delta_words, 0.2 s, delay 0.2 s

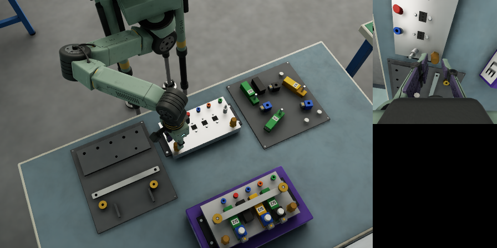R -56 1049 457, 0 100 0, 60 0 -80, 31. Base. Camera 1149, -2 90 44, 100 2 0

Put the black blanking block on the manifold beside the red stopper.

R right 59 up 27 away 51 ccw 15 B500500500
